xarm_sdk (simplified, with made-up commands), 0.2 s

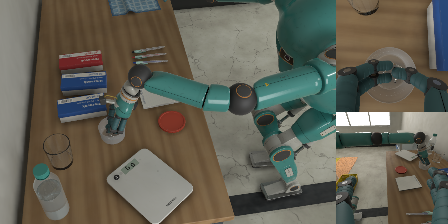R 494 -168 1024, 8 94 -32, 100 -7 5, 126, tips 0 -75 146, 12 74 147, -12 74 147. L 810 197 790, 47 2 -88, 6 -100 0, 0, tips 0 8 129, 12 -6 131, -12 -6 131. Camera 756 1033 1785, -11 -66 -75, -99 16 0
right.set_servo_cartesian([494.5, -168.1, 1023.5, 171.3, -71.1, 94.3])
right.set_gripper_position(850)
right.move_thumb(0.0, -74.9, 145.6)
right.move_index(11.5, 73.6, 146.7)
right.move_middle(-11.5, 73.6, 146.7)
left.set_servo_cartesian([810.2, 196.7, 789.7, 179.7, -28.2, 3.4])
left.set_gripper_position(0)
left.move_thumb(0.0, 8.5, 129.3)
left.move_index(11.5, -6.3, 131.1)
left.move_middle(-11.5, -6.5, 130.6)

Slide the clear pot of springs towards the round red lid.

right.set_servo_cartesian([494.5, -168.0, 1023.6, 171.3, -71.1, 94.3])
left.set_servo_cartesian([788.6, 195.3, 788.6, 179.8, -27.7, 3.9])
left.move_thumb(0.0, 9.5, 129.3)
left.move_index(11.5, -5.3, 130.1)
left.move_middle(-11.5, -4.7, 130.6)
